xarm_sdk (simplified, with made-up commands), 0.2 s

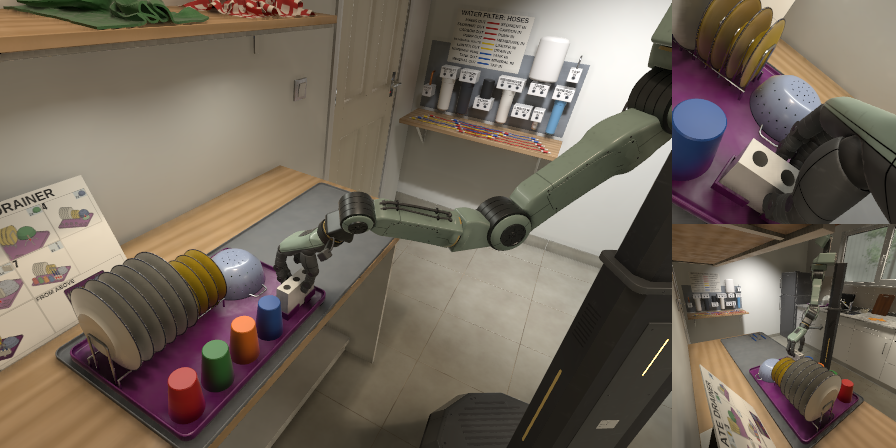R 66 743 81, -1 1 -100, 57 82 0, 29, tips 20 32 148, 30 79 150, 8 79 150, -14 52 67. Base. Camera -712 765 726, 85 -11 -52, -8 -99 9
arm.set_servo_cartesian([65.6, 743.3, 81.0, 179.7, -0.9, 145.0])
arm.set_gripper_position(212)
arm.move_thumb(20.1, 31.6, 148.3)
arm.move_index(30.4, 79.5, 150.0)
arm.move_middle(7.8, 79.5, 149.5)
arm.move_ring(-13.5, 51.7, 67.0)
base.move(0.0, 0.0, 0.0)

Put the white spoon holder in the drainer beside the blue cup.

arm.set_servo_cartesian([65.7, 743.6, 77.8, 179.7, -1.0, 144.9])
arm.set_gripper_position(104)
arm.move_thumb(22.0, 48.6, 144.1)
arm.move_index(29.7, 70.4, 147.7)
arm.move_middle(7.4, 71.7, 147.0)
arm.move_ring(-13.5, 51.3, 67.4)
